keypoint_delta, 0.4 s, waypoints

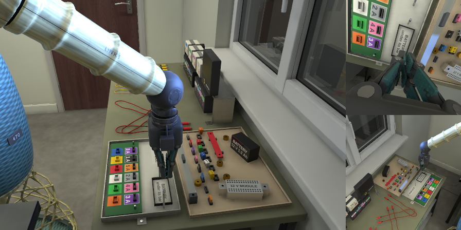R -18 504 566, 0 100 0, 99 0 14, 4. Base. Camera 620, 0 51 86, 100 0 0

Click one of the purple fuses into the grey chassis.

R422528487502500501493501499 B500500500
